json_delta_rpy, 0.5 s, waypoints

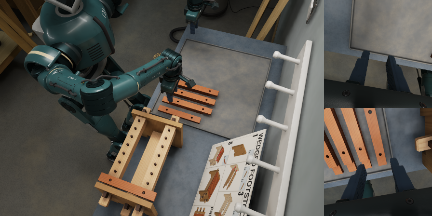R 430 -49 981, 0 0 -100, -1 -100 0, 42. L 401 322 997, 0 1 -100, -3 -100 -1, 30. Base. Camera 663 -594 1863, -24 46 -86, 93 37 -7

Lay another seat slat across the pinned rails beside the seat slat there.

{"right": {"position": {"x": 9.7, "y": -0.5, "z": -103.3}, "rotation": {"roll": 0.2, "pitch": -0.3, "yaw": 0.0}}, "left": {"position": {"x": 0.0, "y": 0.1, "z": 0.1}}}
